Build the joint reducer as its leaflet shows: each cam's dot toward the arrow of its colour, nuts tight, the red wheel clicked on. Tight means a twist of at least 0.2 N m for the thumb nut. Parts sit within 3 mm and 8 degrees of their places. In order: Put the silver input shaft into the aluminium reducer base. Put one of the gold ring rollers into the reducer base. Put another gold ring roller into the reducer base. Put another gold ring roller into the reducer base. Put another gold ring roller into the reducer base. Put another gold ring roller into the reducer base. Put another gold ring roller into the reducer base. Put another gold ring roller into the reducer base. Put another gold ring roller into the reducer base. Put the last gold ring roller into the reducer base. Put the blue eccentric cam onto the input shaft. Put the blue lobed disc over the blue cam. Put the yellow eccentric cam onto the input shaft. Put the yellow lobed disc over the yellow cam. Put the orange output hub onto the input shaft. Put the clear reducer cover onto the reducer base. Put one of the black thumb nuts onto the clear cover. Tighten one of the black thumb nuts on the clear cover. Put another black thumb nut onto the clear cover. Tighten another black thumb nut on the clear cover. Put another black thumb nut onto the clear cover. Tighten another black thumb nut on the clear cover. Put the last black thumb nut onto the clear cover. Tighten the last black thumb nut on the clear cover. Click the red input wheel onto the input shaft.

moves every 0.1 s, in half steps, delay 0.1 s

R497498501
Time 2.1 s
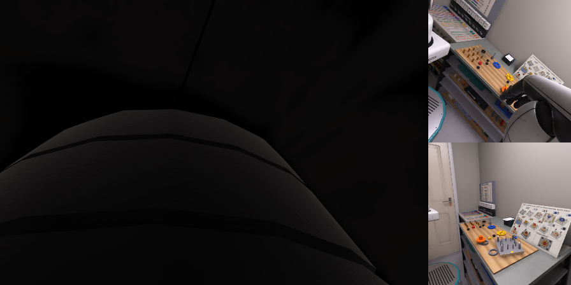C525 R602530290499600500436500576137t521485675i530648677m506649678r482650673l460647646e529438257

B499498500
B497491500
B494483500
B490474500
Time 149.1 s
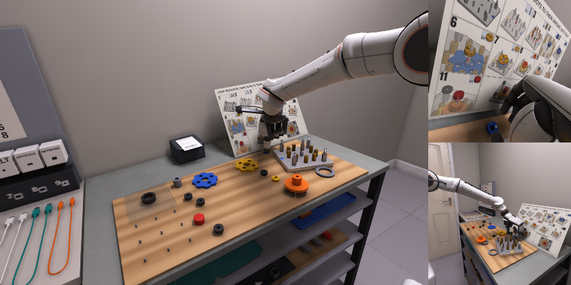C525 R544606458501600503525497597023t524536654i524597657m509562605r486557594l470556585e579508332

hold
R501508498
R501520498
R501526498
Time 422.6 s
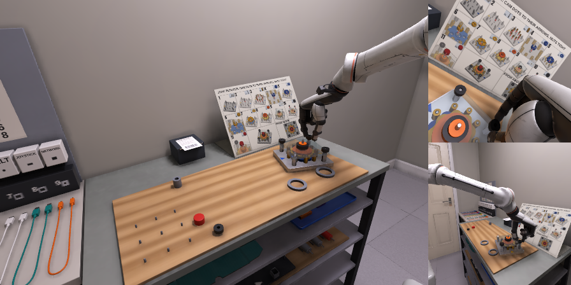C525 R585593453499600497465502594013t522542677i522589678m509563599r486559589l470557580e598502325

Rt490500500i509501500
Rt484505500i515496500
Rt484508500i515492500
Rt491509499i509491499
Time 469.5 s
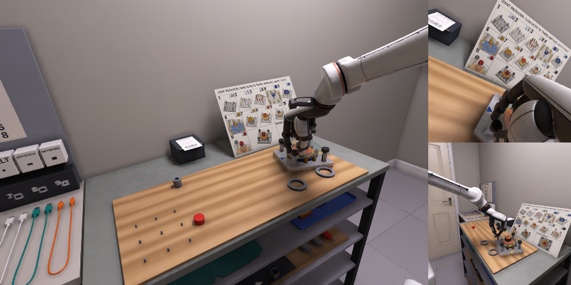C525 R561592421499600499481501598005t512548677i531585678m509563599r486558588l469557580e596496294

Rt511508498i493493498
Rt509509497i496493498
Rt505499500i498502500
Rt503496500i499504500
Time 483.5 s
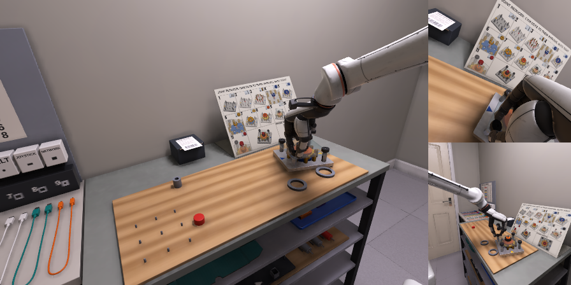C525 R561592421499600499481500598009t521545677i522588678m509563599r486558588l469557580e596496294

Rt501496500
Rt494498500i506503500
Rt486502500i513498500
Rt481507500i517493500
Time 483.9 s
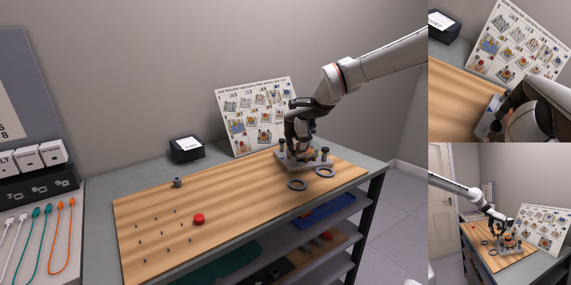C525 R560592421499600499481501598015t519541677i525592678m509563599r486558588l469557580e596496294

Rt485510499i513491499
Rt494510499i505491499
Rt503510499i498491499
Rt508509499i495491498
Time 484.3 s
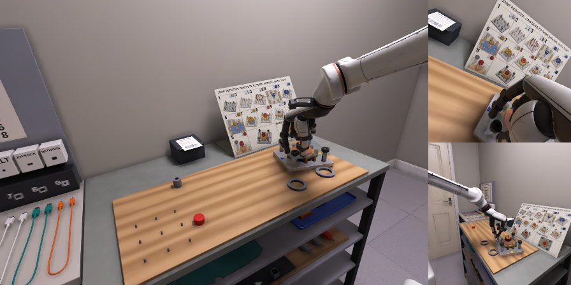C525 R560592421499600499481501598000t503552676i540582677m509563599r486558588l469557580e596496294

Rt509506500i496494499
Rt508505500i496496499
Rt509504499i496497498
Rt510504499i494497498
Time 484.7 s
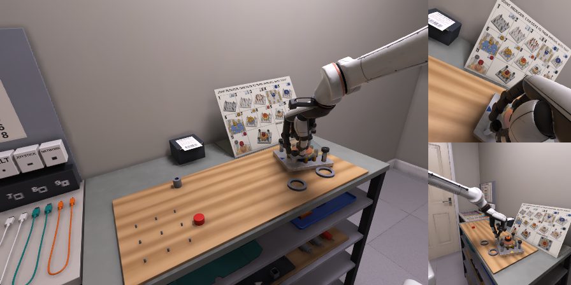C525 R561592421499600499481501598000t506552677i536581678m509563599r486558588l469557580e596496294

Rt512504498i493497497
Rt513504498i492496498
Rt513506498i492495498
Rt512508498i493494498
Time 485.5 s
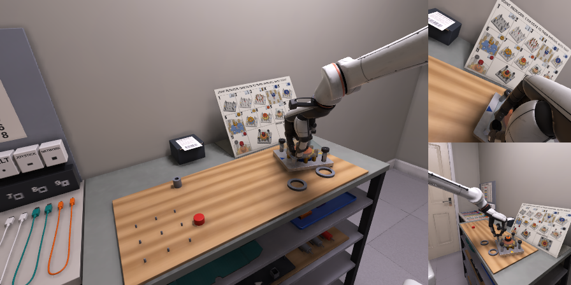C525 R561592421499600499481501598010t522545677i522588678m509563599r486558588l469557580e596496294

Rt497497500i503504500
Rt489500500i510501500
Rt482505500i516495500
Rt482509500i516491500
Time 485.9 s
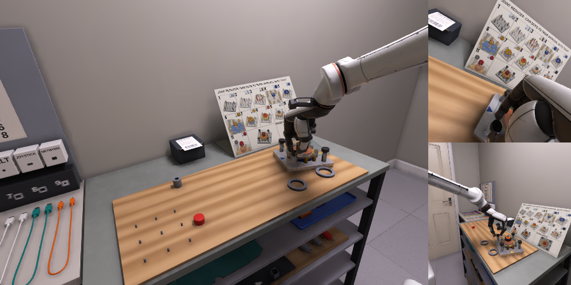C525 R560592421499600499481501598014t516542676i528592678m509563599r486558588l469557580e596496294

Rt490509500i509491500
Rt500510500i501491499
Rt507510499i495491498
R501500498t508509499i495491498
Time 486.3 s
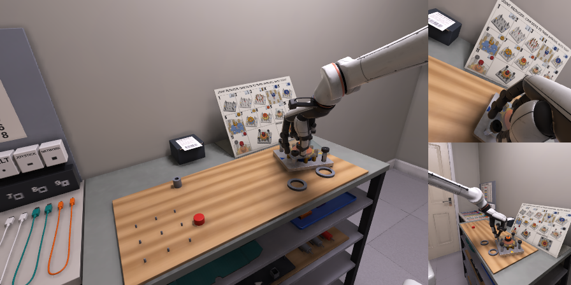C525 R561592421499600499481501598000t504552676i540581677m509563599r486558588l469557580e596496294

Rt508505499i496496498
Rt509504499i496496498
Rt510503499i494497498
Rt511503499i493497498
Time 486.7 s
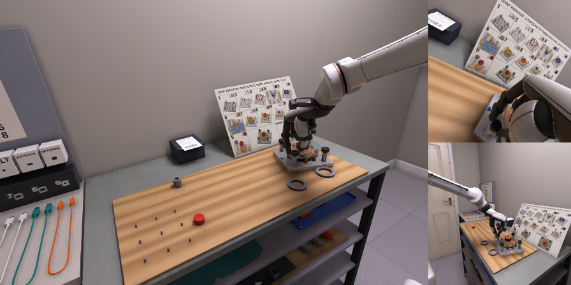C525 R561593421499600499481501598000t507552676i536581677m509563599r486558588l469557580e596496294

Rt512504499i492497498
Rt513505498i493496498
Rt512507498i493494498
Rt511508497
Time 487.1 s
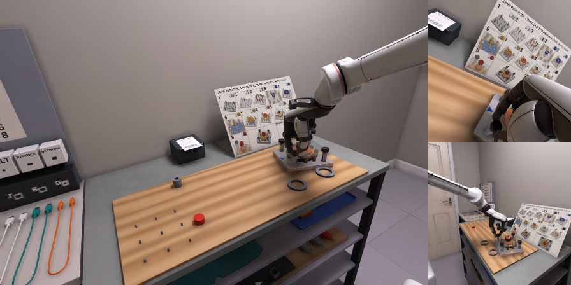C525 R561593421499600499481501598007t515547677i527587678m509563599r486558588l469557580e596496294

hold
Rt504498500i498503500
Rt503495500i499505500
Rt500496500i500505500
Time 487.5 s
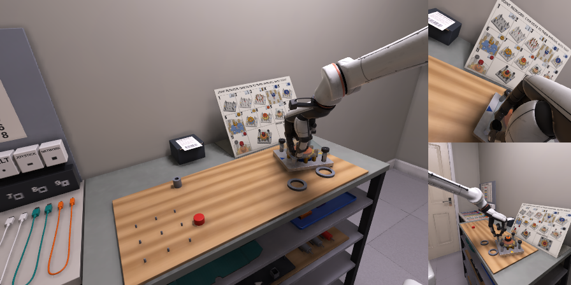C525 R561593421499600499481500598010t522545676i522589678m509563599r486558588l469557580e596496294

Rt492498500i507502500
Rt484503500i514497500
Rt482508500i517492500
Rt487510499i512491499
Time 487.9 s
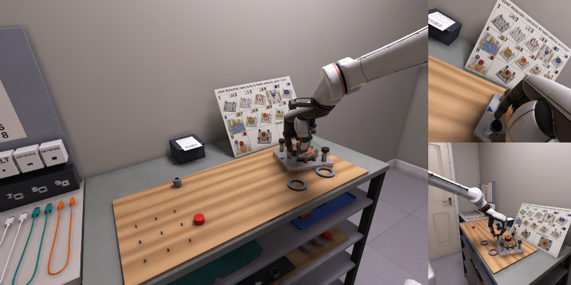C525 R560593421499600499481501598013t511543677i532590678m509563599r486558588l469557580e596496294

Rt497510500i504491499
Rt504510499i497491498
Rt507509499i494491498
Rt508505500i495495499
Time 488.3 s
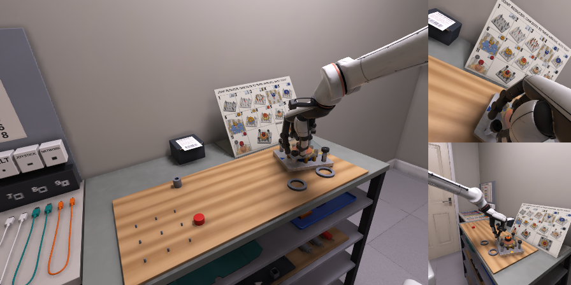C525 R561593421499600499481501598000t504553676i539579677m509563599r486558588l469557580e596496294

Rt508504500i496496499
Rt510504499i496497498
Rt510504499i494497498
Rt512504498i493497498
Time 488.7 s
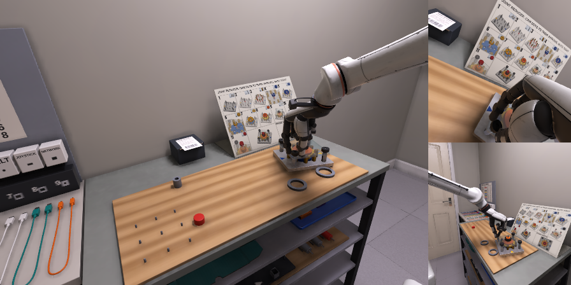C525 R561593421499600499481501598000t507551677i535582678m509563599r486558588l469557580e596496294

Rt512505498i492496498
Rt513506497i493495497
Rt512508497i494493497
Rt510509497
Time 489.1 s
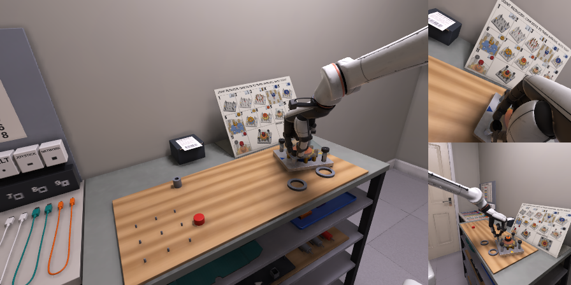C525 R561593421499600499481501598008t517546677i525587678m509563599r486558588l469557580e596496294

Rt505499500i497501500
Rt503496500i499504500
Rt501496500i499505500
Rt495497500i504503500
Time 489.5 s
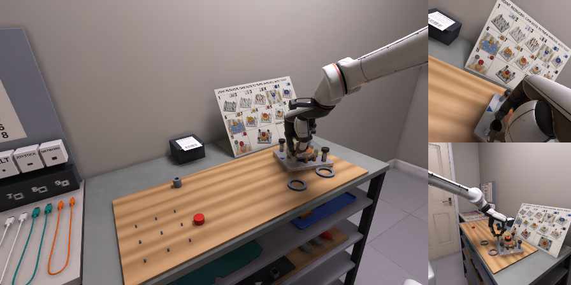C525 R561593421499600499481500598012t523543676i522590678m509563599r486558588l469557580e596496294

Rt487501500i512499500
Rt482506500i517494500
Rt483509500i515491500
Rt492510499i507491499
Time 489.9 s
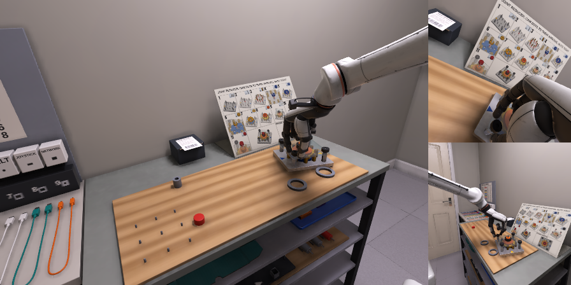C525 R560593421499600499481501598010t508545677i536589678m509563599r486558588l469557580e596496294

Rt501510499i499491499
Rt508510499i495491498
Rt509506500i495494499
hold
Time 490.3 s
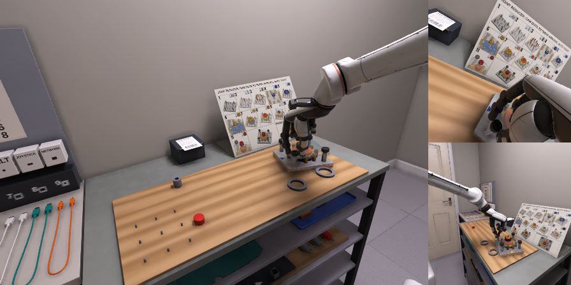C525 R561593421499600499481501598000t505553676i538580677m509563599r486558588l469557580e596496294

R500500500t509504499i496496498
Rt510503499i495497498
Rt511503498i493497497
Rt512504498i492497498
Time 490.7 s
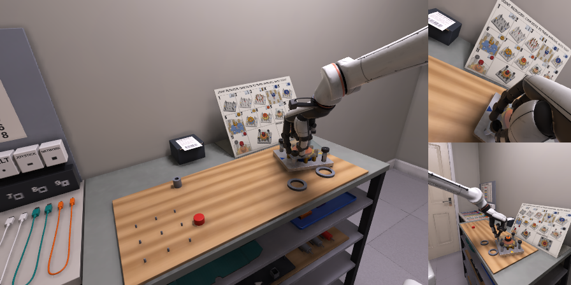C525 R561593421499600499481501598002t508550676i534583678m509563599r486558588l469557580e596496294

Rt513505498i492496498
Rt513507498i493494498
Rt511509498i495493498
Rt506500500i497501500
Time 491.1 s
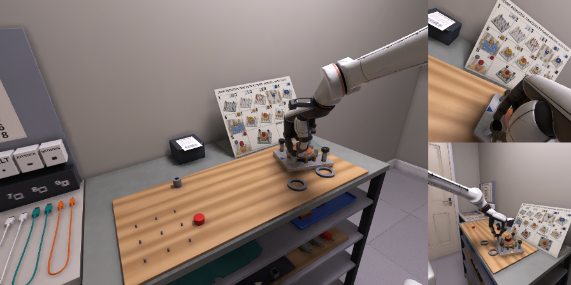C525 R561593421499600499481500598009t519546677i524587678m509563599r486558588l469557580e596496294

Rt503498500i498503500
Rt502496500i499505500
Rt498497500i501504500
Rt490499500i508501500
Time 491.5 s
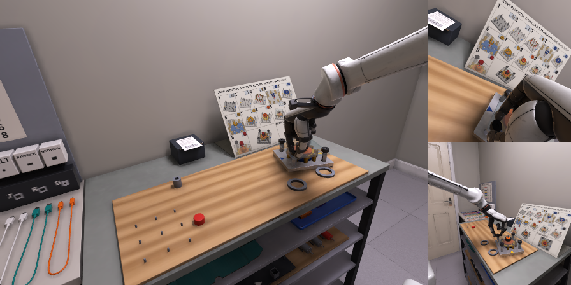C525 R561593421499600499481501598013t523543677i522591678m509563600r486558588l469557580e596496294

Rt483504500i515496500
Rt482509500i517492500
Rt489510499i511491499
Rt498510499i502491499
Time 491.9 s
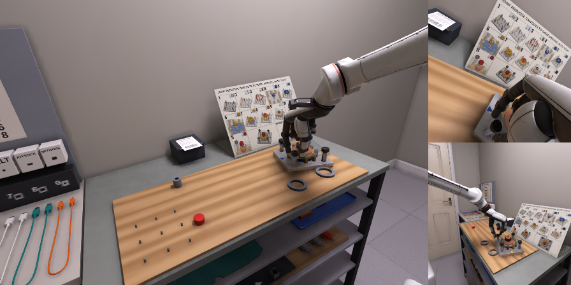C525 R560593421499600499481501598007t505547677i539586678m509563599r486558588l469557580e596496294

Rt505509499i496491498
Rt508509499i495491498
Rt508505500i496495499
Rt509505499i496496498
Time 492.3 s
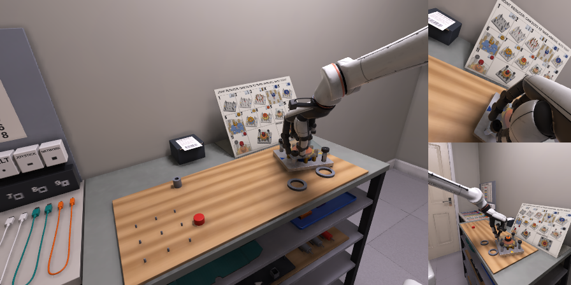C525 R561593421499600499482501598000t505553676i538580677m509563599r486558588l469557580e596496294

Rt510504499i495497498
Rt511504499i494497498
Rt512504498i493497498
Rt512505498i492496498
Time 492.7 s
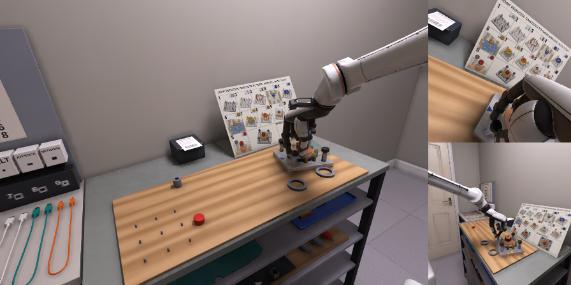C525 R561593421499600499481501598003t510549677i533584678m509563599r486558588l469557580e596496294

Rt512506497i492495497
Rt511508498i494494498
Rt509509497
Rt504499499i498502500
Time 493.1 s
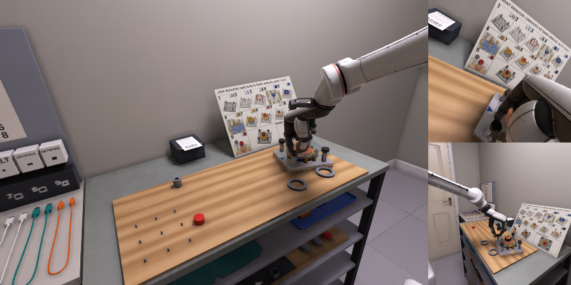C525 R561593421499600499481501598009t520546677i523587678m509563599r486558588l469557580e596496294

Rt503496500i499505500
Rt501496500
Rt494497500i506503500
Rt486502500i513498500
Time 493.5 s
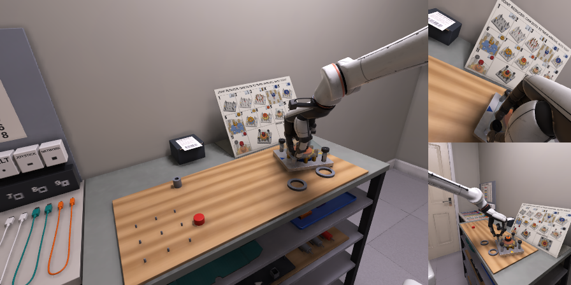C525 R560593421499600499481501598014t523542676i522592678m509563599r486558588l469557580e596496294

Rt481507500i517493500
Rt485510500i513491500
Rt494510499i505491499
Rt503510499i498491498
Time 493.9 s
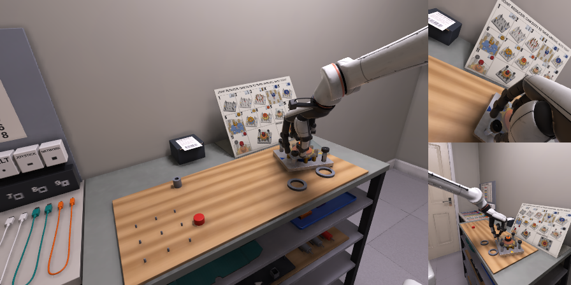C525 R560593421499600499481501598004t503549676i540585678m509563599r486558588l469557580e596496294

Rt508509499i495491498
Rt508506500
Rt508505500i496496499
Rt509504499i495497498
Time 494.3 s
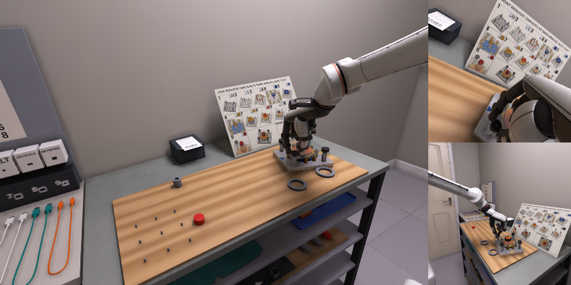C525 R561593421499600499481501598000t505553676i537580677m509563599r486558588l469557580e596496294

Rt510504499i494498498
Rt511504498i493497498
Rt513505498i493496498
Rt513506498i493495498
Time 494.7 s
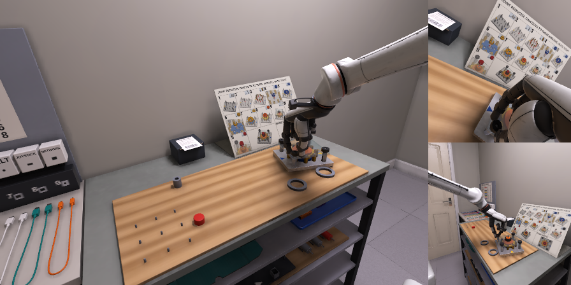C525 R561593421499600499481501598004t511549676i531585678m509563599r486558588l469557580e596496294

Rt512507498i493494498
Rt511509498
Rt506500500i497501500
Rt504497499i499504500
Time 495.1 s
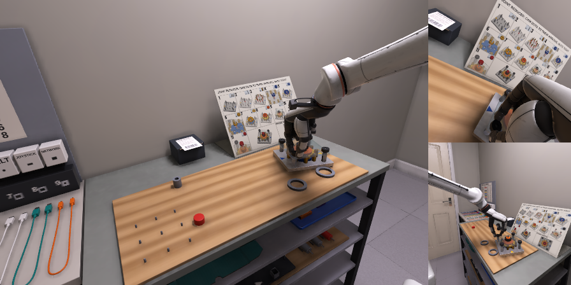C525 R561593421499600499481500598009t521545677i522588678m509563599r486558588l469557580e596496294

Rt502496499i499505500
Rt497497499i503504499
Rt488500500i510500500
Rt482505500i516495500
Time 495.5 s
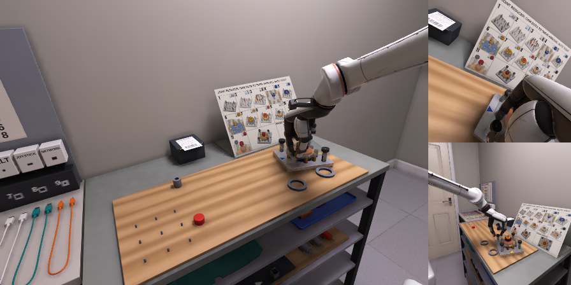C525 R560593421499600499481501598015t521542676i523592677m509563599r486558588l469557580e596496294

Rt482509500i516491500
Rt491510500i509491500
Rt500510500i501491499
Rt507510499i495491498
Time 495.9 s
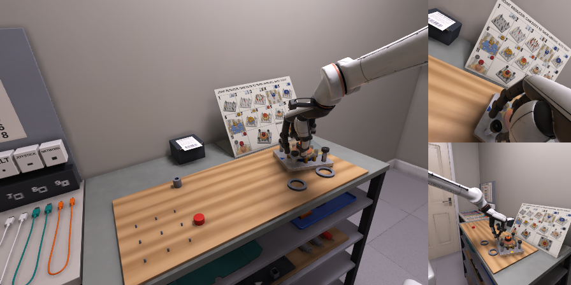C525 R560593421499600499481501598002t503550676i541583678m509563599r486558588l469557580e596496294

Rt507509499i494491498
Rt508505500i496496499
Rt508504499i496496498
Rt510503499i495497498
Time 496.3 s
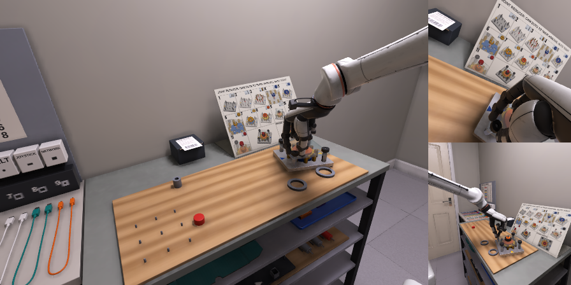C525 R561593421499600499481501598000t505553677i537580678m509563599r486558588l469557580e596496294

Rt512503498i494497497
Rt513504498i493497498
Rt513505498i492496498
Rt512507498i492494498
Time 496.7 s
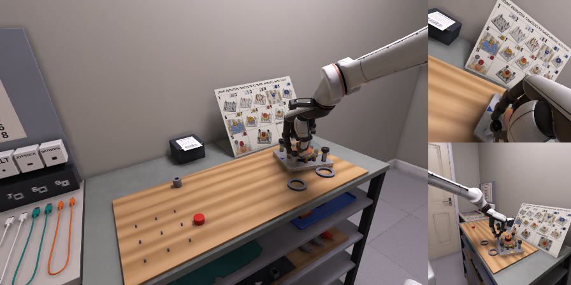C525 R561593421499600499481501598006t512547676i530585678m509563599r486558588l469557580e596496294

Rt511509498
hold
Rt504498500i499503500
Rt503496499i499505500
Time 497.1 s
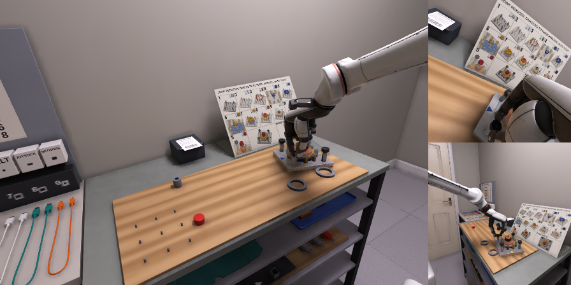C525 R561593421499600499481500598009t522546677i522587678m509563599r486558588l469557580e596496294

Rt500496500i500505500
Rt492498500i507502500
Rt484503500i514497500
Rt481508500i517493500
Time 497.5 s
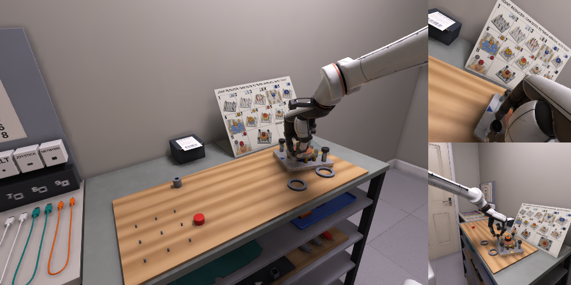C525 R560593421499600499481501598015t518542677i526592678m509563599r486558588l469557580e596496294

Rt487510499i512491499
Rt496510499i504491499
Rt504510499i497491498
Rt507509499i494491498
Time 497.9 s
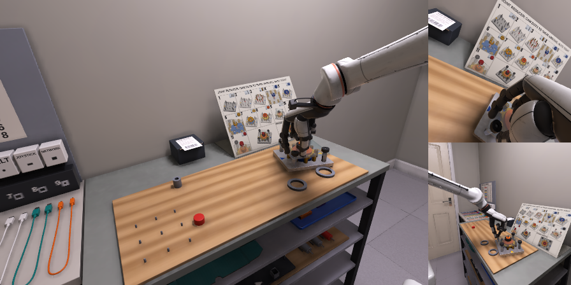C525 R560593421499600499481501598000t503552676i540582677m509563599r486558588l469557580e596496294

Rt508506500i495495499
R500500500t508505500i496496499
Rt510504499i496497498
Rt511504499i495497498
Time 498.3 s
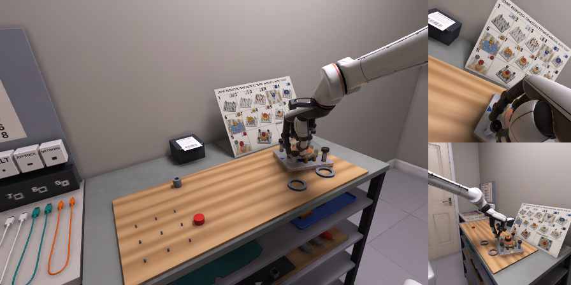C525 R560593421499600499481501598000t506552677i536581678m509563599r486558588l469557580e596496294

Rt512504498i493497498
Rt513505498i492496498
Rt513506498i492495498
Rt512508498i494494498
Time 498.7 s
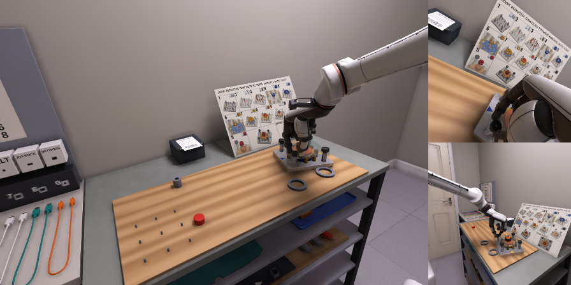C525 R561593421499600499481501598007t514547677i528586678m509563599r486558588l469557580e596496295

hold
Rt505499499i498502500
Rt503496499i498505500
Rt502496499
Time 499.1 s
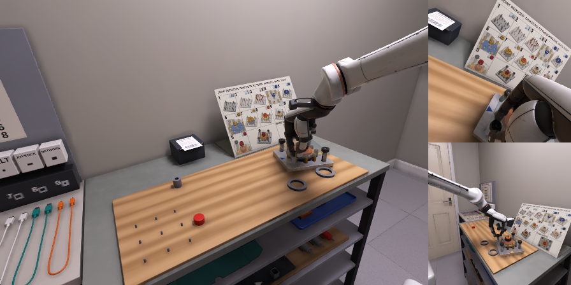C525 R561593421499600499481500598010t522545677i523588678m509563599r486558588l469557580e596496294

Rt495497500i503503500
Rt487501500i512499500
Rt482506500i517495500
Rt484510500i516492500
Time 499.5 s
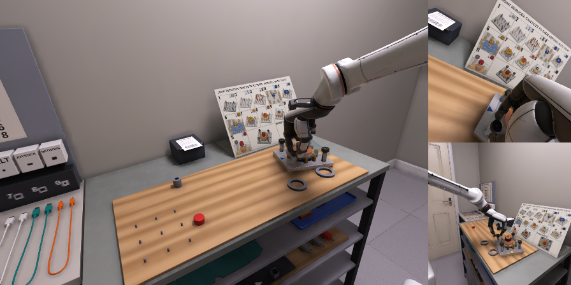C525 R560593421499600499481501598014t514542676i530591678m509563599r486558588l469557580e596496295

Rt492510500i507491499
Rt501510499i499491498
Rt507510499i494490498
Rt509506500i495494499
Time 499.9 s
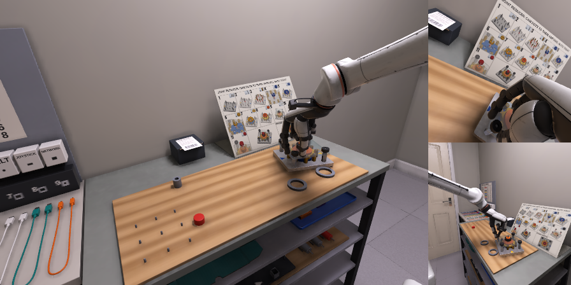C525 R561593421499600499481501598000t504553676i539580677m509563599r486558588l469557580e596496295

hold
Rt509504499i496497498
Rt510504499i495497498
Rt511504498i493497498
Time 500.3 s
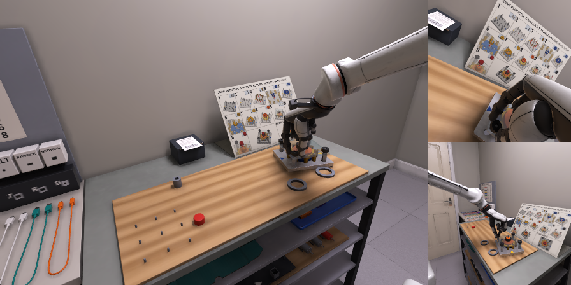C525 R561593421499600499481501598000t507551677i536581678m509563599r486558588l469557580e596496294

Rt512505498i492497498
Rt513506498i492496498
Rt512507498i493494498
Rt511508498
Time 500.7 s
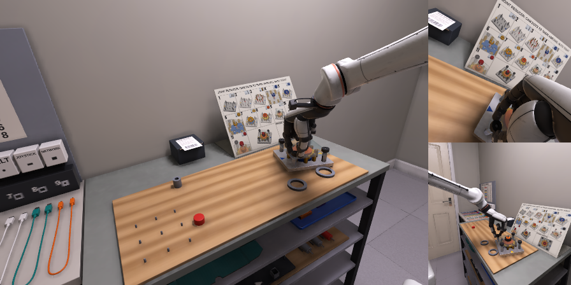C525 R561593421499600499481501598008t516546677i526587678m509563599r486558588l469557580e596496295

Rt506500499i497501500
Rt504498499i498503499
Rt503496499i499505499
Rt498497500i501504500
